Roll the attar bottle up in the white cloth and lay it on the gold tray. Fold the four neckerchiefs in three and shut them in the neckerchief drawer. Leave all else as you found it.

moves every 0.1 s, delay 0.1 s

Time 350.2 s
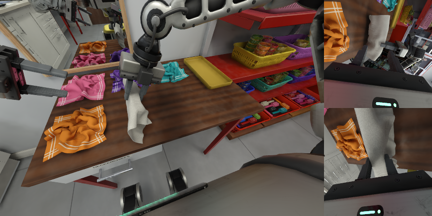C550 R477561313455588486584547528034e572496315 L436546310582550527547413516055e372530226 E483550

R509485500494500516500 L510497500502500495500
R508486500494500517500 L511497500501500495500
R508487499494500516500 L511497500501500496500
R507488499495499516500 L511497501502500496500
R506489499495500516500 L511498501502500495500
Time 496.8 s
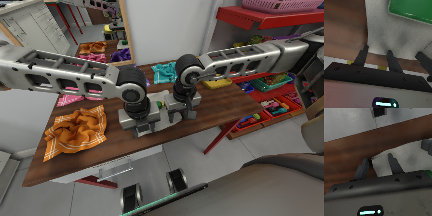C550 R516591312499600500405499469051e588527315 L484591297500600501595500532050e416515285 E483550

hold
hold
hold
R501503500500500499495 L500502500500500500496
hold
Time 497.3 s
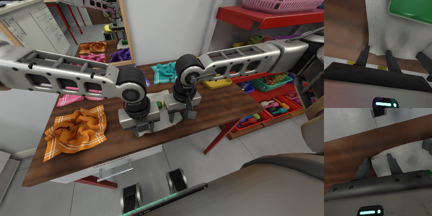C550 R516591312499600500405499468043e588527315 L484591297500600500595500532040e416515285 E483550

hold
hold
R502503500500500499495 L499502500500500500495
hold
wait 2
R502503500500500498493 L500502500500500501495
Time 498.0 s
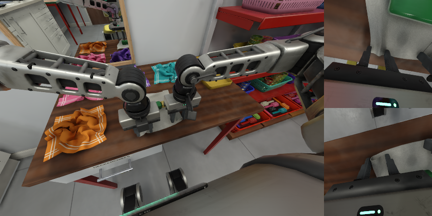C550 R516591312499600500405499468038e588527315 L484591297501600500595499532036e416515284 E483550

hold
hold
L499502500499500500500
R502503501499500499496 L499502500499500500496
hold
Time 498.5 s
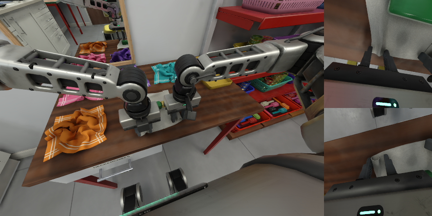C550 R516591312499600500405499468032e588527315 L484591298500600500595500531031e416515285 E483550

hold
hold
R502503500500501499494 L499502499500500500494
hold
hold
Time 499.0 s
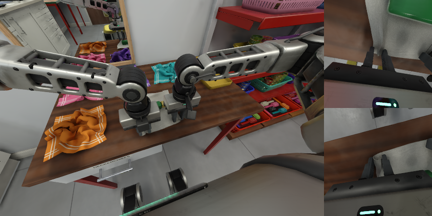C550 R516591312499600500405499468022e588527315 L484591298500600500595499531022e416515285 E483550

hold
R502503501500500499495 L498502499499500501495
hold
R502503500
hold
R502503500500500499494 L499502499500500501495
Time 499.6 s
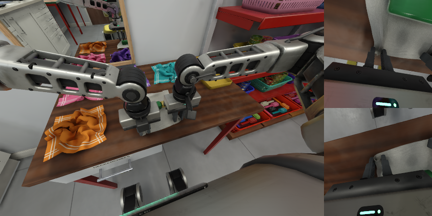C550 R516591312499600500405499469018e588527315 L484591298500600500595499531017e416515285 E483550

hold
hold
hold
R502503500500500499495 L498502500499500500497
L498502500499500500497
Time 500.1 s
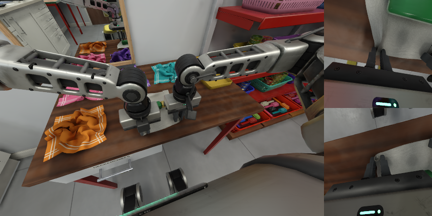C550 R516591312499600500405499468012e588527315 L484591298500600501595499531010e416515285 E483550

hold
L498502499
L498502499499499501496
hold
L498502499499500501504
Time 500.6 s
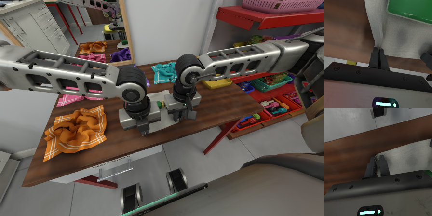C550 R516591312499600500405499468012e588527315 L484591298501600500595499531004e416516285 E483550

hold
L498502499500500501497
hold
hold
L497502499499500501505
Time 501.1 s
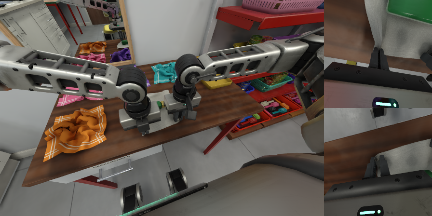C550 R516591312499600500405499468012e588527315 L484591298501600501595499531003e416516285 E483550

R502503501
hold
R500500500500500500500 L500500500500500500497
hold
L500500500500500500505
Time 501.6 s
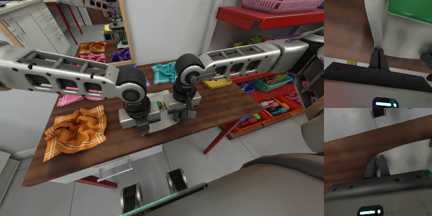C550 R516590311498600500405498468011e588527315 L484591298501600501595499531002e416516284 E483550

hold
hold
R500501501500500500494 L499501500500500500495
R500501500500500500494
R501501500500500500495
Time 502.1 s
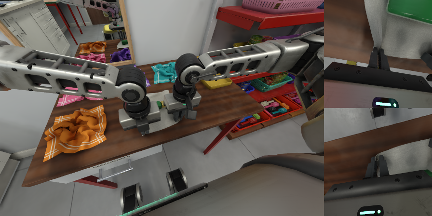C550 R516590312498600500405498468009e588527315 L484591298501600501595498531002e416516284 E483550

R501501500500500499495
hold
hold
R500495502498500501500 L499493503498500499500
R499489505496500501500 L498487505497500497500
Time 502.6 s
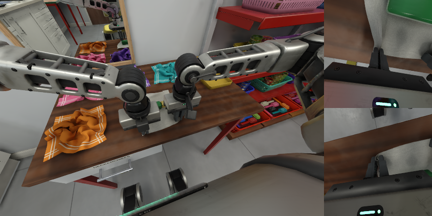C550 R516589312498600499405498468006e589527315 L484590298502600500595498531002e415516284 E483550

R498484507495500501500 L498482508496499496500
R497482507494500500500 L497482508496499496500
R497483509494500499500 L497483510495500497500
R498485510493499498500 L495485510494501498500
R498486511493499497500 L495486512493501498500
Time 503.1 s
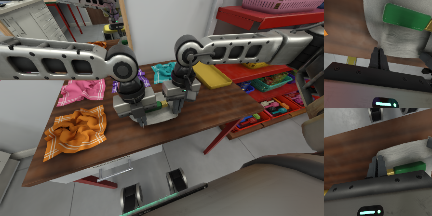C550 R514582315498599489405495469003e588524315 L483581302508599493595494532002e412515282 E483550

R497486512493500497500 L495487513492500498500
R497488513492500497490 L494489513491500498500
R497491513492499497500 L494491513491501498500
R497494514491499496500 L494493515491501498500
R497495514491499495500 L493495516490500498500
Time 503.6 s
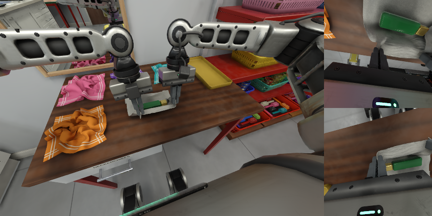C550 R512575322502596473405494469003e580523319 L481575310514596476595494532002e413517284 E483550

R497496515490499496500 L493497516490501497500
R497498515490499496500 L493498515490501497500
R497501514490499496500 L493501516490501498500
R497505514490498495500 L493505516490501498500
R498508514491498496500 L493509515491501498500
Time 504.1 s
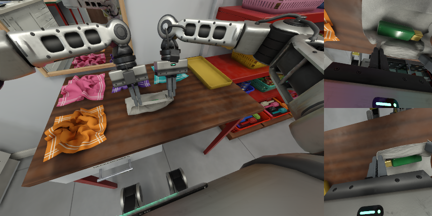C550 R509574329508590457405494470002e572524322 L478574318518590460595494531002e418521286 E483550

R498510513492499496500 L493510514492500498500
R498513512494499497500 L494512513493500499500
R499514510496499497500 L494514511495500500500
R500509506 L495510506
R501504503
